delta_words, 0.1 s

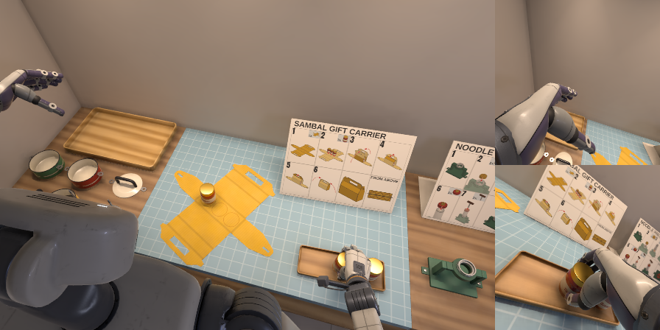R 304 989 353, -2 95 30, 35 -28 90, 51, tips 16 13 124, 21 79 125, 4 79 125, -12 75 122, -28 77 109. L -481 521 622, 69 64 34, 30 17 -94, 96, tips 15 12 123, 21 -106 124, 4 -106 125, -13 -107 122, -28 -104 102. Base. Camera 1836, 0 80 60, 100 0 0

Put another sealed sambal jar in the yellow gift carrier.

R up 2 tipaway 0 close 16t501525496i499486498m500491498r500498500l500498500 L right 0 B500500500
